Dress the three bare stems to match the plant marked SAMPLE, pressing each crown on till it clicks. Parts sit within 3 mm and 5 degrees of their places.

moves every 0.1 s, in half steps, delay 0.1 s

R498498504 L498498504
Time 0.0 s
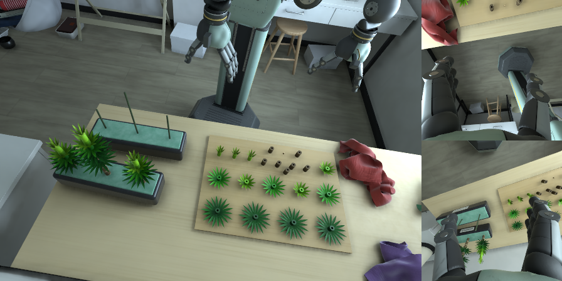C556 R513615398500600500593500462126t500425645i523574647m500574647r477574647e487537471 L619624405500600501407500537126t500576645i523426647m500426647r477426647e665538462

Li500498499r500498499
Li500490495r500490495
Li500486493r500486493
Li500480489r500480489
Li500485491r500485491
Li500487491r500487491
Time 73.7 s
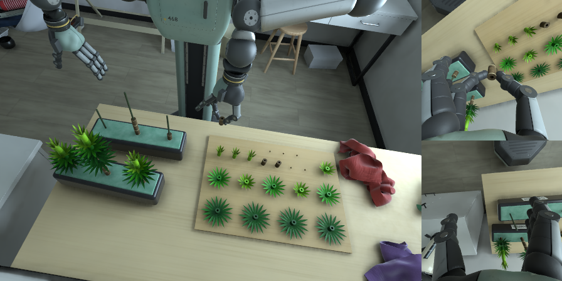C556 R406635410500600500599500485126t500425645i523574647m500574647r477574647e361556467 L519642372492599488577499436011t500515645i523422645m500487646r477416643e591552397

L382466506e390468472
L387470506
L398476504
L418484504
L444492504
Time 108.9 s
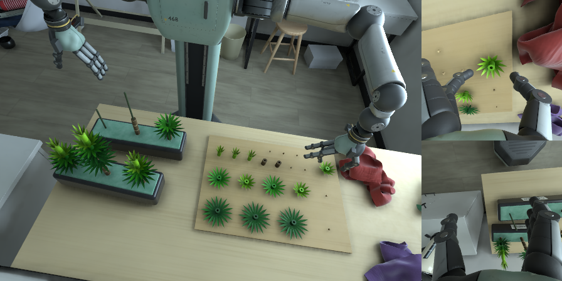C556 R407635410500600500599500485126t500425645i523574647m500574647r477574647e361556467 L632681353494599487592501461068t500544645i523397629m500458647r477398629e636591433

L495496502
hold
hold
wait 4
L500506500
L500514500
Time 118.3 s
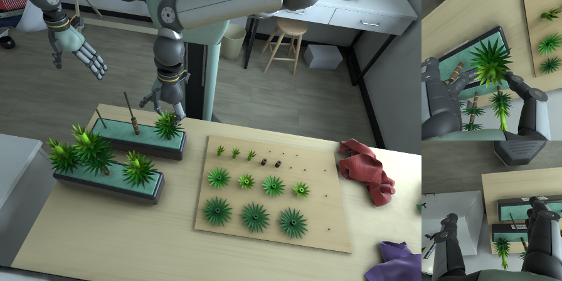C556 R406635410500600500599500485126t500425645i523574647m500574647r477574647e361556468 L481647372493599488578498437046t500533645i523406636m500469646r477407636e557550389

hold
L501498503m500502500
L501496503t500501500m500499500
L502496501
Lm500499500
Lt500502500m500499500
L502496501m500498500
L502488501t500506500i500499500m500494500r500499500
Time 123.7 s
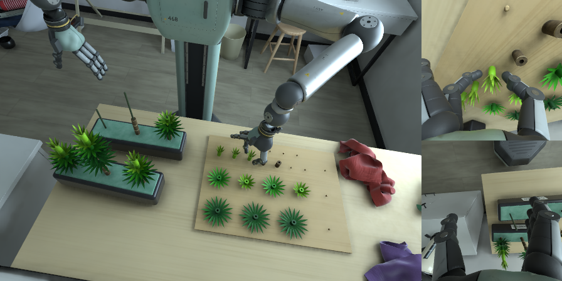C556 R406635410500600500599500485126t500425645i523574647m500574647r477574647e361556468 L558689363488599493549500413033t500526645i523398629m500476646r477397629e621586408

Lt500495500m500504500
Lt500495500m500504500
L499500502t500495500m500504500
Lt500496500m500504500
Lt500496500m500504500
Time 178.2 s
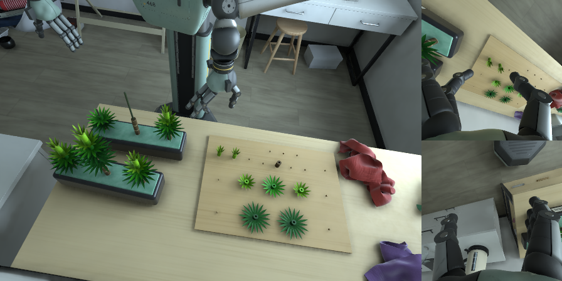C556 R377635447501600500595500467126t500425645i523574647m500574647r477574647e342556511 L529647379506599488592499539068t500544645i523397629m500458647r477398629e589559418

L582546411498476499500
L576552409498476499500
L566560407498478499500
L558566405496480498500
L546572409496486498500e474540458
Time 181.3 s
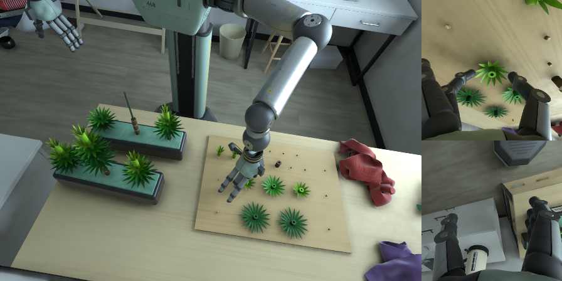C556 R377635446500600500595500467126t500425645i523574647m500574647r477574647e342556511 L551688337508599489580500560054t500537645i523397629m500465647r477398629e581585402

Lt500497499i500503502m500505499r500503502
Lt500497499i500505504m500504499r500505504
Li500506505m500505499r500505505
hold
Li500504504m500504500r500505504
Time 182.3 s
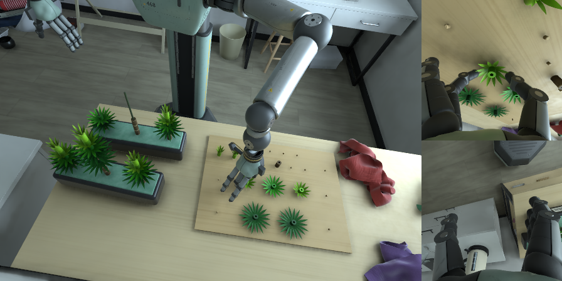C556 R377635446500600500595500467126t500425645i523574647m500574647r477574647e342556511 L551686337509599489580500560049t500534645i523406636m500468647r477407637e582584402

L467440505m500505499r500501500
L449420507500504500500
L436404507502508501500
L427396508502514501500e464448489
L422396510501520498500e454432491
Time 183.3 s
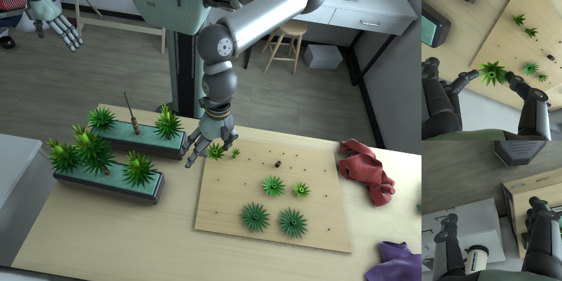C556 R377635446500600500595500467126t500425645i523574647m500574647r477574647e342556511 L514638341505599487594500533048t500534645i523407636m500468646r477408637e562554402

L394426518500528500500e416440508
L389436524500528500500e414450507
L387448530500526500500e418466504
L382460536500528500500
L380474540500528500500
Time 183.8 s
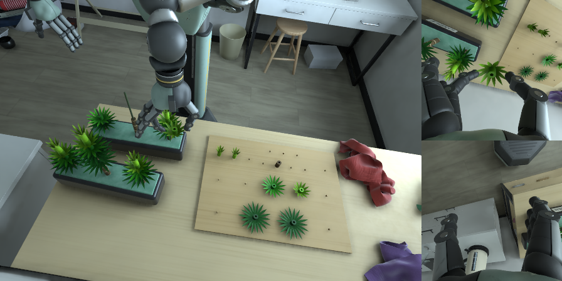C556 R376635446500600500595500467126t500425645i523574647m500574647r477574647e342556511 L483622348502599486600499508048t500534645i523407636m500468646r477408637e540542404

L382488543500528500500
L380498546500528500500e413496504
L381508549500528500500e413500506
L385518551500528500500e414508507
L388530554499526502500e415518505
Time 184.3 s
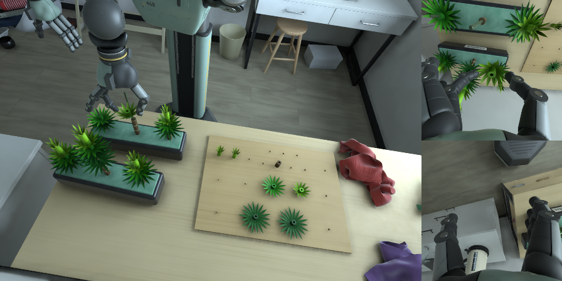C556 R376635447500600500595500467126t500425645i523574647m500574647r477574647e342556511 L450623361499599486598498481048t500534645i523407636m500468646r477408637e517541406

L395538553499522502500e420524505
L404546557502516501500e424528504
L416552560500510500500e428530506
L436550557499506502500e446530503
L457542549e465526500
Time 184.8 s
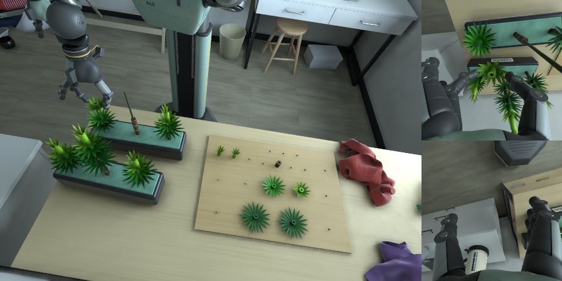C556 R376635447501600500595500467126t500425645i523574647m500574647r477574647e342556511 L425636376498599486595498468048t500534645i523407636m500468646r477408637e498548408

L477528534
L489518521
L498508510
hold
hold
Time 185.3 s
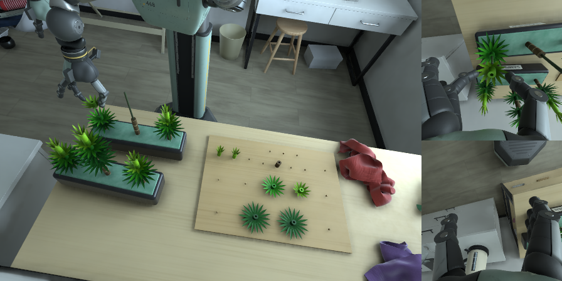C556 R376635447501600500595500467126t500425645i523574647m500574647r477574647e342556511 L421641381497599486595498468048t500534645i523407636m500468646r477408637e495550408

hold
hold
hold
L506498501
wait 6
L503500503
L503506503
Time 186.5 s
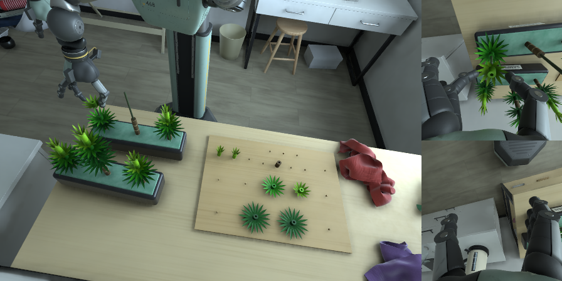C556 R376635447501600500595500467126t500425645i523574647m500574647r477574647e342556511 L422641381497599486595498468048t500534645i523407636m500468646r477408637e496550407

L501508503502500501500
L502510501
L504510502501500503500
L504510502
L504508502
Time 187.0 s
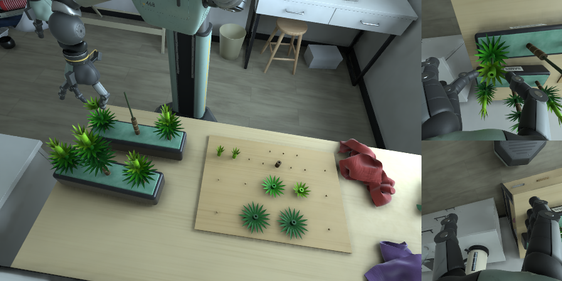C556 R376635446501600500595500467126t500425645i523574647m500574647r477574647e342556511 L422644381496599487595500468048t500534645i523407636m500468646r477408637e496552406

L504508502
L501508503
L501508503
L504508502
L504510502
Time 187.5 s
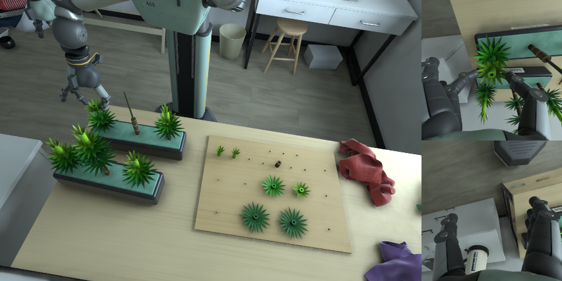C556 R376635447501600500595500467126t500425645i523574647m500574647r477574647e342556511 L422646381496599487595500468048t500534645i523407636m500468646r477408637e496553405

L504510502
L502508501
L502508501
L504508502
L504508502
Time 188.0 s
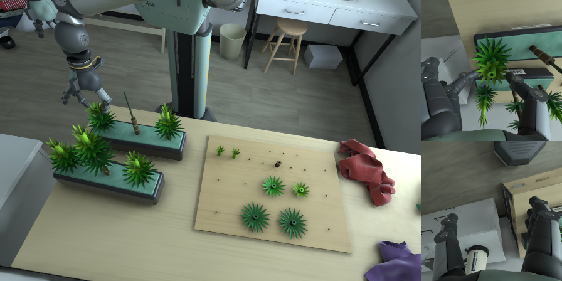C556 R376635447501600500595500467126t500425645i523574647m500574647r477574647e342556511 L422649381496599487595500468048t500534645i523407636m500468646r477408637e496555404

L504508502
L502510501
L502510501
L504508502
L504508502
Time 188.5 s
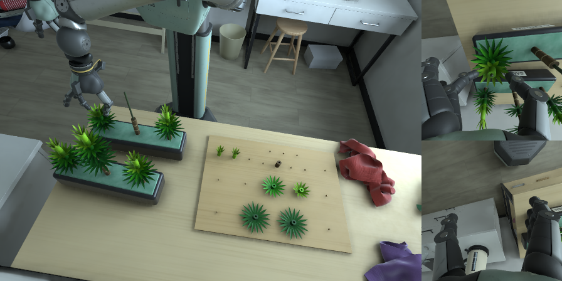C556 R376635447501600500595500467126t500425645i523574647m500574647r477574647e342556511 L422652381496599487595500468048t500534645i523407636m500469646r477408637e495557404

L504506502
hold
hold
Lt500499500m500502500
L502498501t500499500m500500501
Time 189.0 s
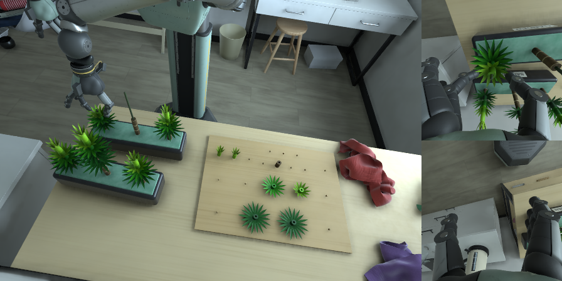C556 R376635447501600500595500467126t500425645i523574647m500574647r477574647e342556511 L422653381496599487595500468048t500534645i523407636m500469646r477408637e495557403

Lt500501500m500499500
hold
Lt500502500m500499499
L503496503t500502500m500499500
L503486503t500506500i500499500m500494500r500499500
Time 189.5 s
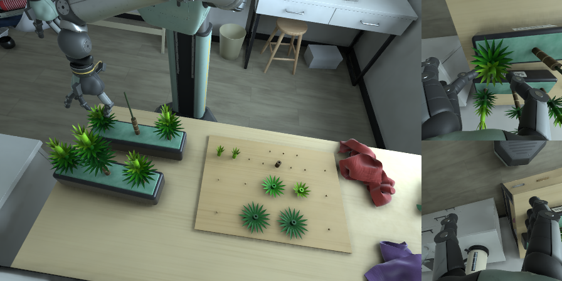C556 R376635446501600500595500467126t500425645i523574647m500574647r477574647e342556511 L422653381496599487595500468051t500536645i523407636m500467646r477408637e495557403

L504472502t500509500i500495497m500491500r500495496
L508448497t500507500i500493495m500493500r500493495e505472513
L517428492t500501500i500494495m500499500r500492494e514460517
L534408486t500497500i500495496m500502500r500495496e530452517
L551398478t500498500i500496497m500502500r500496497e543448516
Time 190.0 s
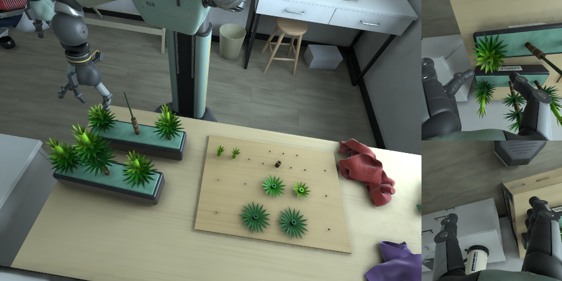C556 R376635447501600500595500467126t500425645i523574647m500574647r477574647e342556511 L425637379496599487595500468063t500542645i523400631m500461646r477400631e500548407

L569408466500502500500t500496500m500504500e554454512
L584426458t500494500m500506500e563464505
L598450449t500491500m500509500e573476497
L610472443500502500500t500489500m500511500e579486493
L615494440t500488500m500512500e583498490
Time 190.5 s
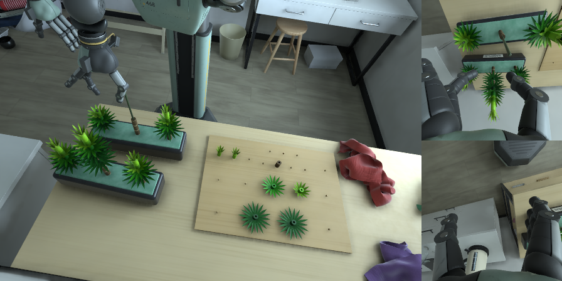C556 R376635447501600500595500467126t500425645i523574647m500574647r477574647e342556511 L448620366495599487594500467046t500533645i523398630m500469646r477397629e520539407

L617510441500502500500t500498500m500502500e580508486
L617524441501504498500t500497499i500501501m500504499r500502502e576516485
L612534442t500498500i500499499m500501500r500501500e569520486
L610542443500502500500t500495500m500504500e565526486
L609548444498502499500m500504500r500499499e562530487
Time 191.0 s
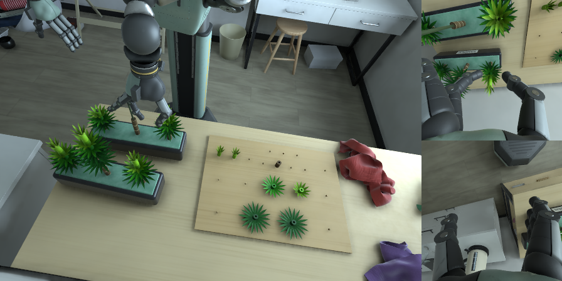C556 R376635446501600500595500467126t500425645i523574647m500574647r477574647e342556511 L478628350495599488593501464033t500527645i523399630m500476646r477400632e542543403

L606552445498502499500t500495500m500504500e563546481
L605554447500502500500t500498500m500501500e559552480
L606562445500502500500t500497499i500501500m500503499r500498498e553554484
L602562446498504499500t500499500i500499499m500500501r500498498e546556485
L601564448m500501500e540562482
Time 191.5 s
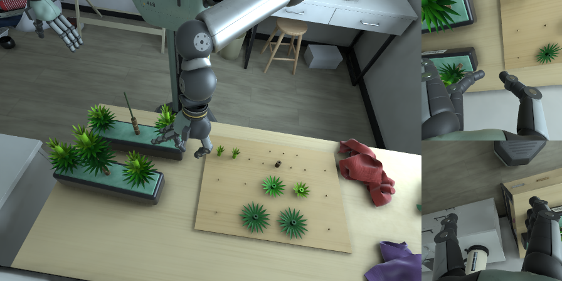C556 R377635446501600500595500467126t500425645i523574647m500574647r477574647e342556511 L506644334494599488592501461025t500523644i523401632m500480646r477401632e558556399

L597566450498502499500t500498500i500498498m500502500r500499499e537562485
L597568452498502499500t500499500i500497497m500501500r500497497e530566485
L600572449498502499500m500502500e522566485
L597572450t500498499i500498498m500503499r500498498e511564485
L593572451498502499500t500499500i500496497m500501500r500496497e499566482
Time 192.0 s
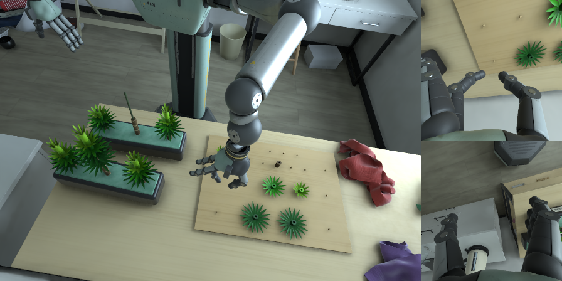C556 R377635446500600500595500467126t500425645i523574647m500574647r477574647e342556511 L532663320494599488591501459022t500521644i523401633m500482646r477401633e566574395

L592572453t500498499i500498498m500503499r500498498e489570480
L586568456498502499500t500498500i500499499r500499499e476566479
L572558464t500500501i500497498m500498501r500497498e466558479
L556546472e459552480
L538530482
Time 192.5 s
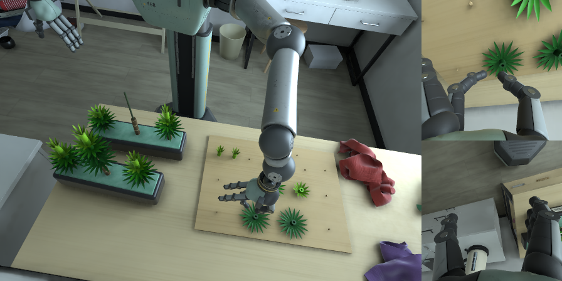C556 R377635446500600500595500467126t500425645i523574647m500574647r477574647e342556511 L554681308494599488591501458021t500520645i523398630m500482646r477398630e559590390

L522516490
hold
L501500503
hold
hold
hold
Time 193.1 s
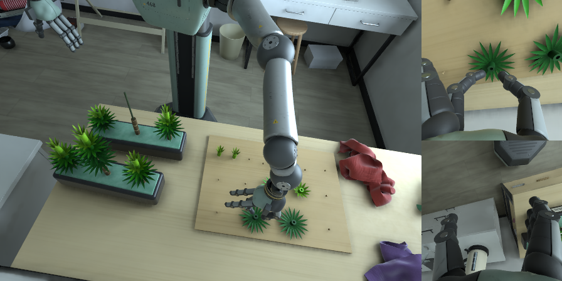C556 R377635446500600500595500467126t500425645i523574647m500574647r477574647e342556511 L557683306494599488591500458022t500521645i523398630m500481647r477399630e556593389

hold
L498496506
L496496505
hold
hold
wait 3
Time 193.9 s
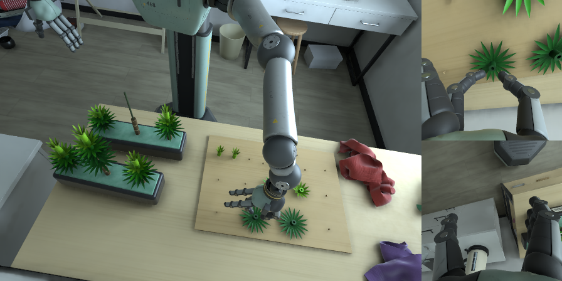C556 R377635446500600500595500467126t500425645i523574647m500574647r477574647e342556511 L556683306494599488591500458022t500521645i523398630m500481647r477399630e556593389

hold
L500504504
L500512504
L501522503
L501526503t500498500m500502500
L500522504t500495500m500505500
L500512504t500495500
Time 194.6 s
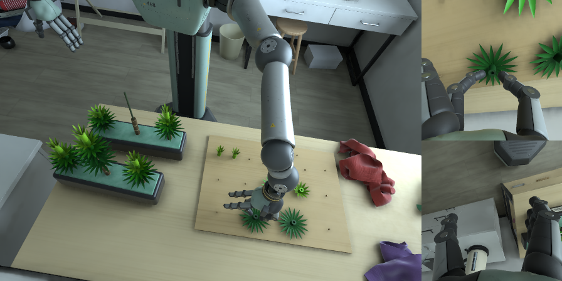C556 R377635446500600500595500467126t500425645i523574647m500574647r477574647e342556511 L556688306494599488591500458021t500520645i523399630m500482647r477399630e555597389

L500504504t500495500m500505500
Lt500495500m500505500
L498500504t500500499m500506500
Lt500497499i500499499m500505498r500499499
Lt500494497i500502501m500509495r500502501
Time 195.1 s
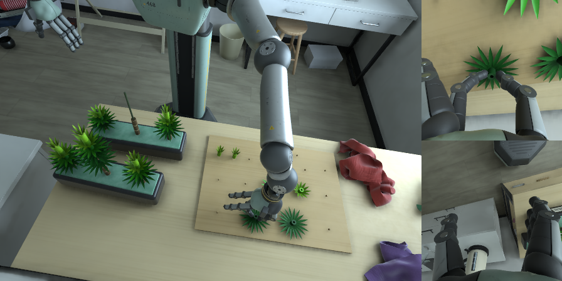C556 R377635446500600500595500467126t500425645i523574647m500574647r477574647e342556511 L556689306494599487591500458012t500516645i523399630m500487648r477399630e555597389

L500500504t500490496i500505504m500513493r500505504
L500498504i500507506m500512495r500507506
L503486503t500491497i500506504r500506504
L503472503i500504503r500504503
L500448504i500503502r500503502
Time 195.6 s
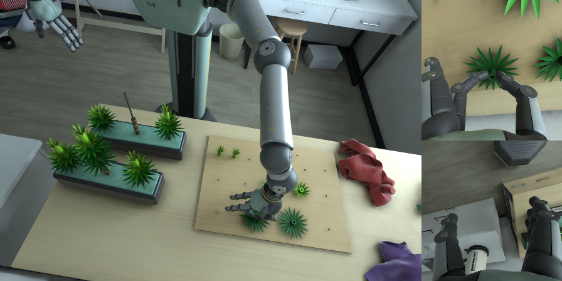C556 R377635446500600500595500467126t500425645i523574647m500574647r477574647e342556511 L557688306494599488591500458010t500515644i523408638m500487646r477408638e556596389

L494426508i500505503r500505503
L482404516i500503502r500503502
L467392525500502500500i500503502r500503502
L452388536500506500500i500503502r500503502
L440392544500508500500i500502501r500502501
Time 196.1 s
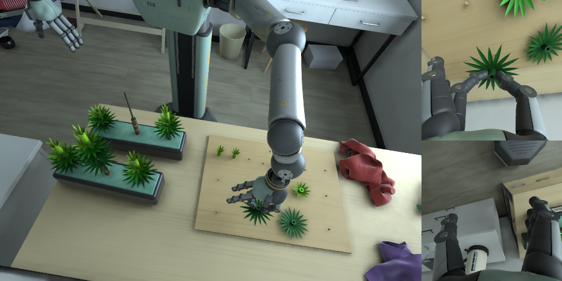C556 R377635446500600500595500467126t500425645i523574647m500574647r477574647e342556511 L552665309494599487590500457010t500515645i523412641m500487646r477412641e564580393

L429400550502508501500e513440521
L421410553502510501500e501438518
L412418558500510500500i500502501m500513495r500502501e498434521
L410426563501510498500e488438519
L407432565503510499500e478440517
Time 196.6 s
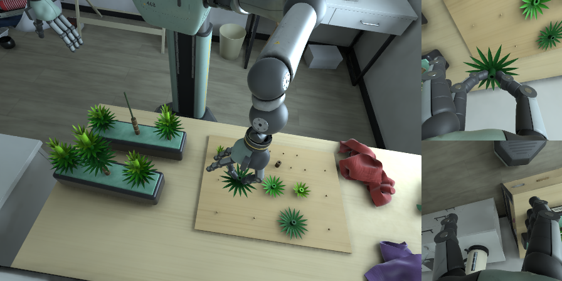C556 R377635446500600500595500467126t500425645i523574647m500574647r477574647e342556511 L531640323493599487586499449010t500515645i523415642m500487646r477415642e568563400

L403438565502512501500i500502501r500502501e472442514
L400444566502512501500e467444516
L401450568502510501500e464454513
L399454568500510500500i500502501r500502501e458452512
L396458569500510500500e451454512
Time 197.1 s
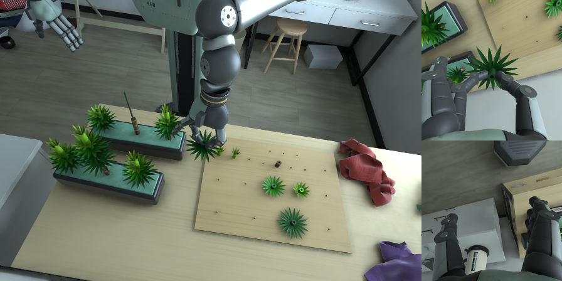C556 R376635446500600500595500467126t500425645i523574647m500574647r477574647e342556511 L504625341493599488581499441010t500515645i523417643m500487646r477417643e559548405

L398464570502510501500e449464507
L394466570502512501500e445470507
L396472571500510500500e438462513
L395476572500508500500e434466513
L398482570501508503500e434478507
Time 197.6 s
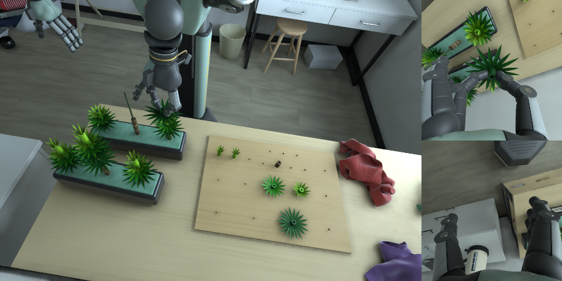C556 R376635446500600500595500467126t500425645i523574647m500574647r477574647e342556511 L476616360493599488575498434010t500515645i523418644m500487646r477418644e544537408

L404490566501506503500
L419498557
L435504544
L457506529
L477504518
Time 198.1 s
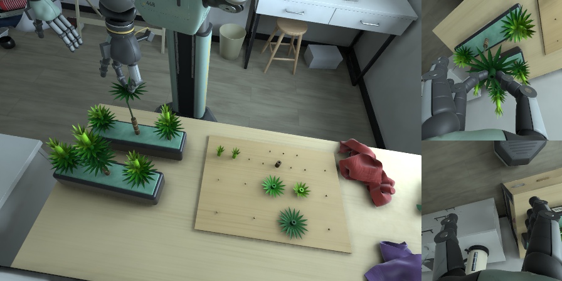C556 R376635447501600500595500467126t500425645i523574647m500574647r477574647e342556511 L453615375492599489573498432010t500515645i523418644m500487646r477418644e530536409

hold
L500500504
hold
hold
hold
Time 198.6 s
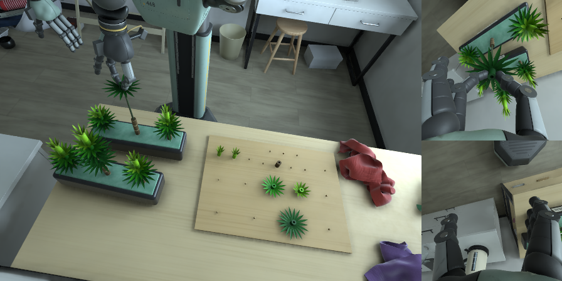C556 R376635446500600500595500468126t500425645i523574647m500574647r477574647e342556511 L451616377491599489573499432010t500515645i523418644m500487646r477418644e529536409

L504498502
L506498501
L509498499
hold
hold
